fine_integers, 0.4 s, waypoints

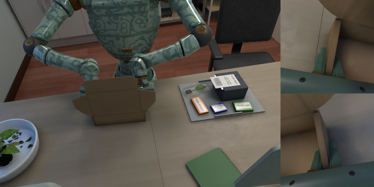R 544 -130 774, 54 4 -84, 7 -100 0, 9. L 530 89 775, 55 4 -83, 8 -100 0, 9. Base. Camera 1153 146 1510, -70 -7 -71, -1 100 -8
54382,-13006,77377,-29925,-1090,-8879,930,52963,8921,77459,-29837,-1221,-8991,946,0,0,0

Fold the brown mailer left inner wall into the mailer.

54669,-13028,76301,-29756,-1036,-9373,658,53273,8894,75811,-29806,-1251,-9282,2443,0,5,3
